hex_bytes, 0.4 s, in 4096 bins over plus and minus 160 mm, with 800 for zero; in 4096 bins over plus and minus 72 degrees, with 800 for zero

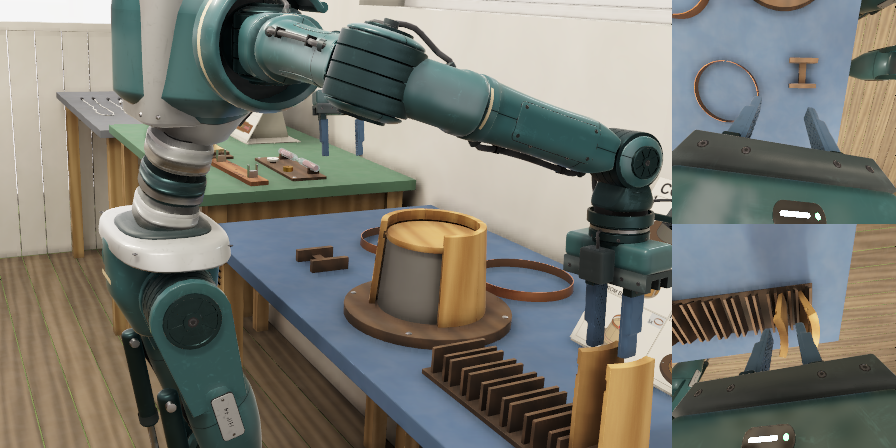R 329 365 837, 5 100 -6, 54 -8 -83, 33. L 27 307 1617, 7 97 -24, -97 1 -25, 61. Base. Camera 1330, 1 28 96, 100 -4 0

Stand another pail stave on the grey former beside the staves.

7FE7F5849800800800B39800800800800800800732800800800
